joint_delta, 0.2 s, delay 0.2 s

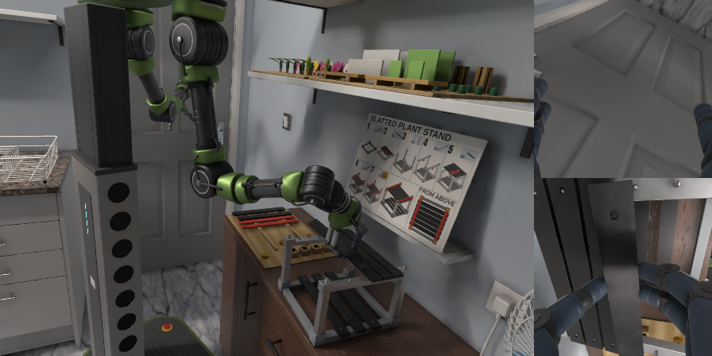R joints 79 4 104 49 -79 124, 287 -650 1021, 28 -5 -96, -91 31 -28, 25, tips 0 -22 144, 12 20 147, -12 20 146. L joints 41 37 76 -30 -114 -46, 531 685 1111, 33 34 -88, -94 6 -33, 126, tips 0 75 145, 12 -74 147, -12 -74 147. Torso joints 771. Base. Camera -440 -1066 1471, 66 68 -32, 73 -67 8

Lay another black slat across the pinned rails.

R515505475499529493485t500512495i500490497m500490497 B500500500
